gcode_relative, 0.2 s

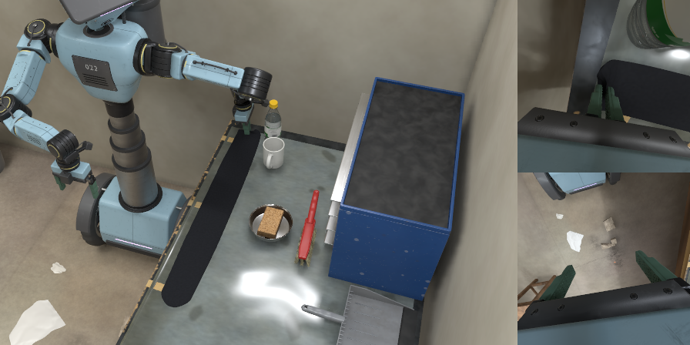R 448 82 168, 0 0 -100, 0 100 0, 110. L -142 466 16, 0 11 -99, 100 6 0, 8. Camera 1439 1000 1569, -65 -20 -73, -30 96 0

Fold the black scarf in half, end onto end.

T2 G91 G1 X1.4 Y-0.1 Z-0.1 A0.0 B0.0 C0.0 S3.3
